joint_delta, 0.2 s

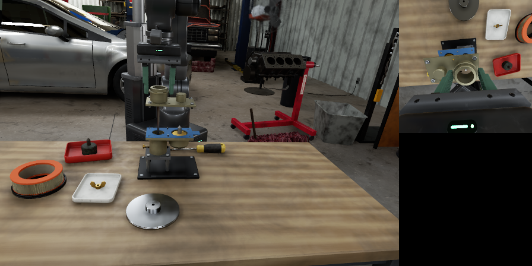R joints 43 15 83 0 82 0, 316 -332 250, 0 0 -100, -68 -73 0, 57. Torso joints 385. Base. Camera 862 -846 439, -56 73 -39, 77 63 7

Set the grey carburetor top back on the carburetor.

R502523560501417498490 B500500500
